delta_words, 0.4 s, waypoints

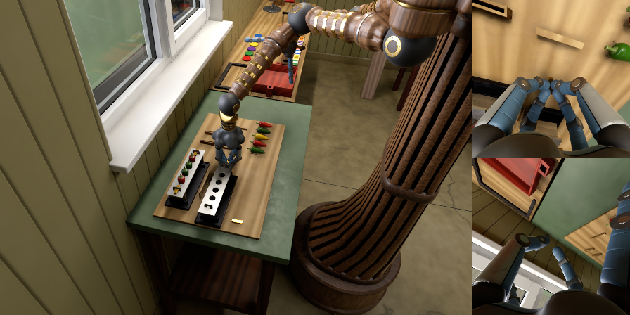R 166 728 1482, -52 83 20, -40 -3 -92, 16, tips 0 -18 179, 146 0 157, 0 18 179, -146 0 157. L -14 948 1026, -1 100 0, 68 0 74, 7, tips 0 12 177, 15 -2 178, 2 -14 177, -15 2 177. Camera 981, 1 67 74, 100 -2 0

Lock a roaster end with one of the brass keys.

R right 0 close 1t500500500i500500500m500500500r500500500 L left 1 up 42 tipaway 0 close 6t500492496i488502493m498512493r510498494
